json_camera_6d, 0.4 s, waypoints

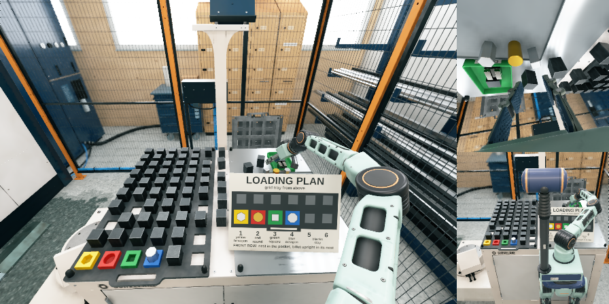R 240 45 988, -28 35 89, -90 23 -37, 47. Base. Camera 707, 0 -84 -54
{"arm": {"position": [0.240, 0.045, 0.988], "rotation": [0.338, 0.909, -0.245, -0.898, 0.233, -0.374], "gripper": 0.047}, "base": [0.000, 0.000, 0.000]}

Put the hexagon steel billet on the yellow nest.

{"arm": {"position": [0.324, 0.052, 1.004], "rotation": [0.342, 0.914, -0.217, -0.892, 0.243, -0.381], "gripper": 0.047}, "base": [0.000, 0.000, 0.000]}
